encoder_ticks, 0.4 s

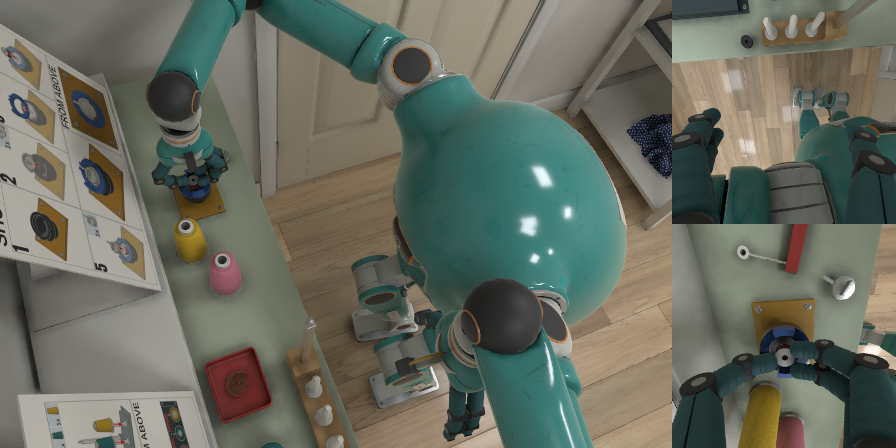R joints 109 76 -62 113 99 -96 -123, 484 -208 54, 0 1 -100, -99 -12 0, 11, tips 0 -15 130, 12 14 131, -12 13 131. L joints 151 102 -55 140 -29 108 -5, 220 247 233, 0 0 -100, 0 -100 0, 126, tips 0 75 145, 12 -74 147, -12 -74 147. Torso joints 319. Base. Camera 462 362 989, -20 -41 -89, -96 26 9
3288,2908,1347,3334,3172,957,650,11,0,-15,130,12,14,131,-12,13,131,3768,3209,1417,3645,1724,3278,1995,126,0,75,145,12,-74,147,-12,-74,147,319,0,0,2048

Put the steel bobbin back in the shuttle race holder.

3277,2908,1344,3338,3162,967,650,0,0,-11,127,12,9,129,-12,10,129,3768,3209,1417,3645,1724,3278,1995,126,0,75,145,12,-74,147,-12,-74,147,319,0,0,2048
